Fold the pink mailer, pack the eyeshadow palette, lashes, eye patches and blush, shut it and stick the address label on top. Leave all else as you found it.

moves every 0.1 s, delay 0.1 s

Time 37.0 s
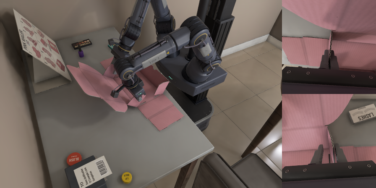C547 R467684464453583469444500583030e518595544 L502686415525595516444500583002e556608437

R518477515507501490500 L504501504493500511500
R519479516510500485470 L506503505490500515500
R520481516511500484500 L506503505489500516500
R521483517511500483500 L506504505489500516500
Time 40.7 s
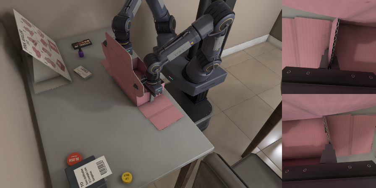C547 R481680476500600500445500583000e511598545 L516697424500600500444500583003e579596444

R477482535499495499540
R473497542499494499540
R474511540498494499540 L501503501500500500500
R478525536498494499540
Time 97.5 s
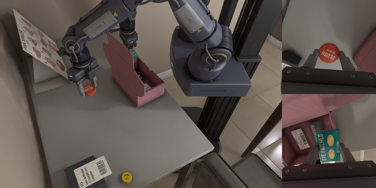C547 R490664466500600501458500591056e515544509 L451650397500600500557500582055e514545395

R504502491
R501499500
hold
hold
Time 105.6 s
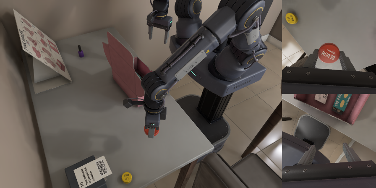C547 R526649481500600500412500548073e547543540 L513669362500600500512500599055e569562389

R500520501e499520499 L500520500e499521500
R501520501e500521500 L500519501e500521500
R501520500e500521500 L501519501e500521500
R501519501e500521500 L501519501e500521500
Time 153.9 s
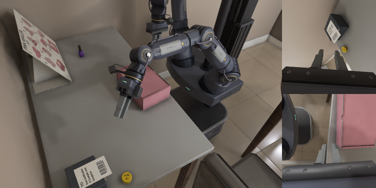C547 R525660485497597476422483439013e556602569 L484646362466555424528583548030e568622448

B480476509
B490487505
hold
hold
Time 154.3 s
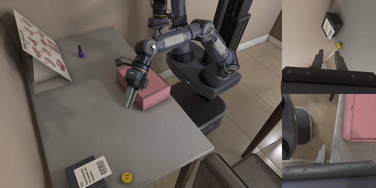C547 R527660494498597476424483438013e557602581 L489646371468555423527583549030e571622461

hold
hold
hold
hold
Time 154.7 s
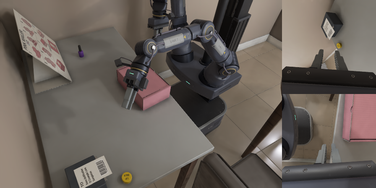C547 R527660494498597476424483438013e557602581 L489647371468556423527583549030e571622461

R492499484499501500500 L495514483495507503500
R484499468497503500500 L490529467489514507500
R481500461497503500500 L489537460487516508500
R482499463497503500500 L488534463487516509500
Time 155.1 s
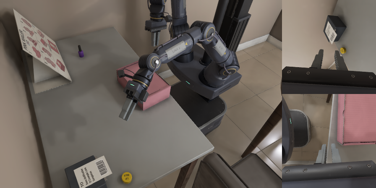C547 R522660485497596474422481440013e557601574 L486655361454545423527589536030e572623458

R482498464497503500500 L488533465489516510500
R481498462496503499500 L488536464489517511500
R481499462496503499500 L489535464489517511500
R482499464496503500500 L490531467491516510500
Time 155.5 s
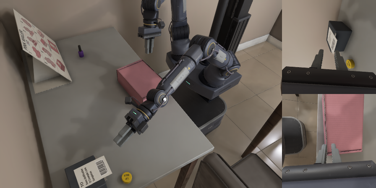C547 R513659468497595470419480445013e555602556 L480671345432524431519597515030e571631444

R482499464496503500500 L496518479494510507500
R481498464496503500500e491513461
R480498464496503500500
R481499463497503500500 L500499501
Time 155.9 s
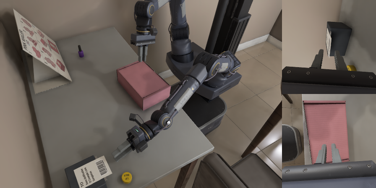C547 R504659452496594465417477449013e551606540 L478677338422514439513599506030e574642428

R481499464497503500500
R482499466496503500500
R489498480 L501499501500500501500
hold
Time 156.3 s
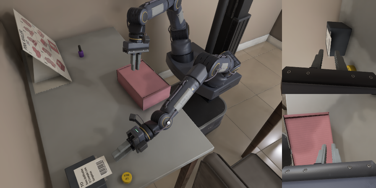C547 R496659436495592461415476454013e544615524 L477677338422514439513599506030e574642428

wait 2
R500500501
hold
L500498502
R500500502
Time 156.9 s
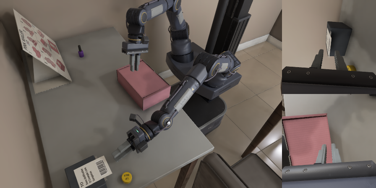C547 R496659436495592461415475454013e544616523 L478677338422513439512599507030e574643428

hold
hold
hold
L489501494
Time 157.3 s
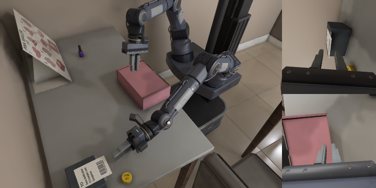C547 R496659436495592461415475454013e544616523 L477677338422513439512599507030e574642428

L478503488500501499500
L479506490
L491499489500499501470
L499497492
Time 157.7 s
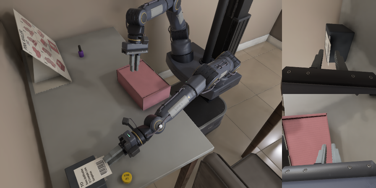C547 R496659436495592461415475454013e544616523 L469679334422515439513599507030e574654421

hold
hold
hold
hold
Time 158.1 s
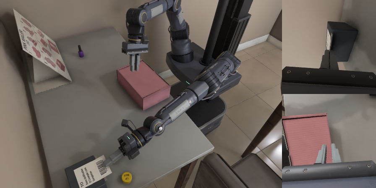C547 R496659436495592461415475454013e544616523 L470678332422513439512599507000e576659416

R500499501 L501499503
L500491503
L501479503e511505490
L504462504e513499491
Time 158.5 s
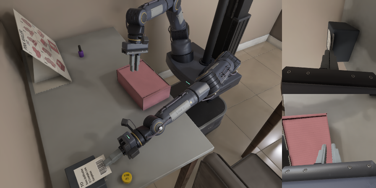C547 R496659436495592461415475454013e543616523 L469676332422514439512599507000e577659415

L509449506e513486496
L517445515e521462504
L526449522e530445510
L535453526500499500500e536439518
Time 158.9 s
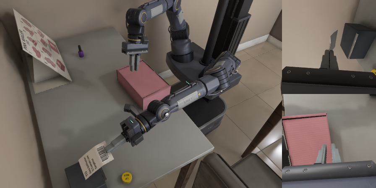C547 R496659436495592461415475454013e544616523 L475655336422514439512599507000e584651414

L538457530500499499500e537442524
L537463535e535447531
L536468541501499499500e535453535
L533478548e537463532
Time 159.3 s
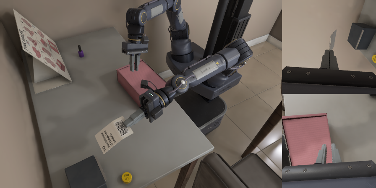C547 R496659436495592461415475454013e543616523 L491637349423514438513599507000e601625425

L531484555
L526492558500499500500
L522498561
L520500561
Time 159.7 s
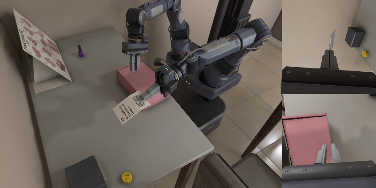C547 R496659436495592461415475454013e543616523 L504631372424514436513599507000e618611438

L520500561501500499500
L519503562501499499500
L517507562
L514512562
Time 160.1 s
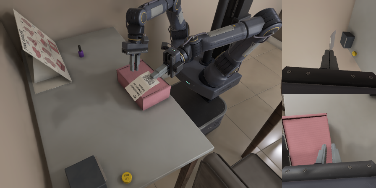C547 R496659436495592461415475454013e543616523 L514632398425515436513599508000e632606449

L510517560501499499500
L505523558
L502529558
L498533554500500499500
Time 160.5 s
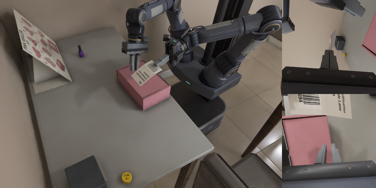C547 R496659436495592461415475454013e543616523 L518641424426516435514599509000e635605453

L494537552500499499500
L491541549
L490541545
L493525528
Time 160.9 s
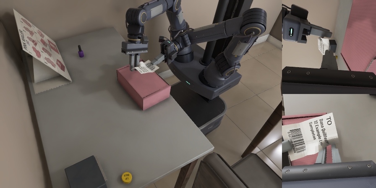C547 R496659436495592461415476454013e543616523 L516657445427516434514599509000e618606449

L498511512
hold
L502500503501500499500
L500500500501500499500
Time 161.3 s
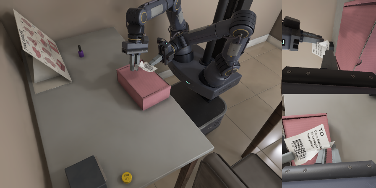C547 R496659436495592461415475454013e543616523 L515662450427516434514599509000e608608449

hold
L500499501
R500499503
R493498512
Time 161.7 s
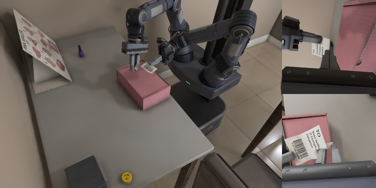C547 R496659436495592461415475454013e543616523 L515662450427517434515598509000e609607449

R486497522
R484496527
R486496525
R491497516
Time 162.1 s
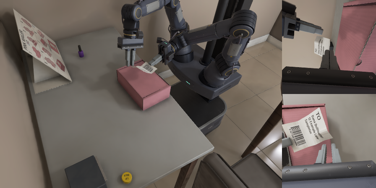C547 R490658445495592461415475454013e542614528 L515662450427517434515598509000e609607449

hold
hold
hold
hold
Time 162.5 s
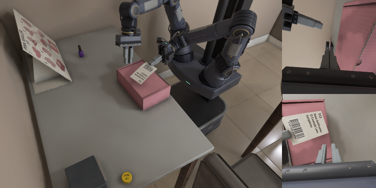C547 R488657448495592461415475454013e541613531 L515662450427517434515598509000e609607449

hold
R501499500
hold
hold
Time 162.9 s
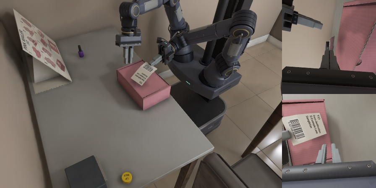C547 R488657448495592461415475454013e541613531 L515662450427517434515598509000e609607449

R501499501
hold
hold
R508500489 L501500503500505501500
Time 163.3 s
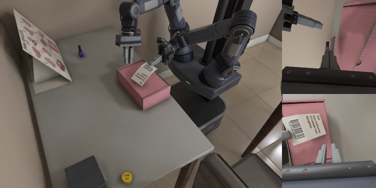C547 R488657448495592461415475454013e541613531 L515662450427517434515598509000e609607449

R516501479 L502501505501509501500
R520502474 L503501505502511501500
R517503477500501500500 L502503506502511501500
R510511486 L501512504501507501500
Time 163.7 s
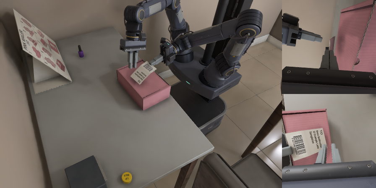C547 R495658439495592461415476454013e542615526 L515663451418517445515599509000e614607448

R503520496e505500497 L501521502
R500529501 L500522501
R501534501 L500518500
R500529501 L501510500
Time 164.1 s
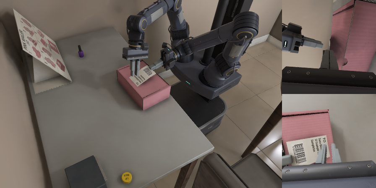C547 R496669436495592461414476455013e544616523 L515671452416517448514599509000e610608446

R500520501 L501502501500500500512
R501510501 L501499501
hold
hold
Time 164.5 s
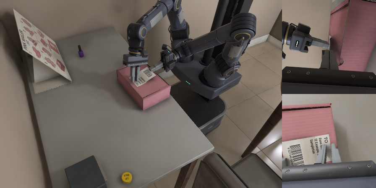C547 R496676436494592461414475455012e544615523 L515673452416517448514599509000e608609446

hold
hold
L501499501
L506498504
